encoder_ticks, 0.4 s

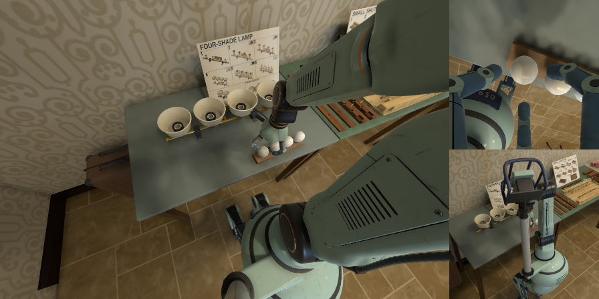R joints 17 -7 140 5 38 77, 245 -76 108, -1 1 -100, -13 -99 -1, 63, tips 0 -39 146, 34 20 146, -35 20 147. Torso joints 196. Base. Head -22 62. Camera 36 186 625, 44 -18 -88, -38 -93 0
2239,1965,3642,2109,2477,2920,63,0,-39,146,34,20,146,-35,20,147,196,0,0,2048,1797,2752

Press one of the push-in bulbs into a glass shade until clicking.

2233,2002,3652,2112,2435,2915,54,0,-35,146,30,18,146,-31,18,147,196,0,0,2048,1798,2752
